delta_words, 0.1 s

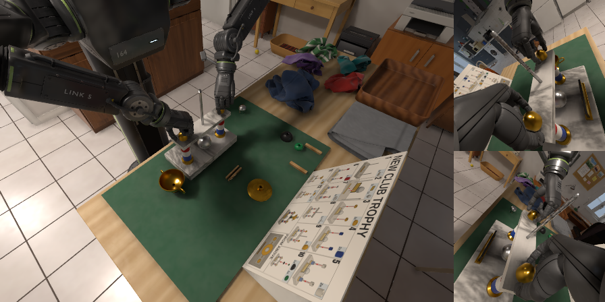R -121 480 427, -1 100 0, 86 1 51, 22, tips 13 16 104, 13 63 106, 6 36 62, -8 34 56, -18 32 50. L -9 480 556, 0 100 1, 8 -1 100, 22, tips 13 -15 104, 13 -63 105, 6 -36 62, -8 -33 56, -18 -33 50. Base. Camera 657, 2 79 61, 100 -3 0

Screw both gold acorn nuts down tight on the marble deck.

R right 1 ccw 19 tipright 1 open 1t500501500i500500499m500501499r500500500l500500500 L right 1 up 2 near 1 tipnear 1 ccw 19 open 1t500500500i500500500m500500499r500500500l500500499 B500500500
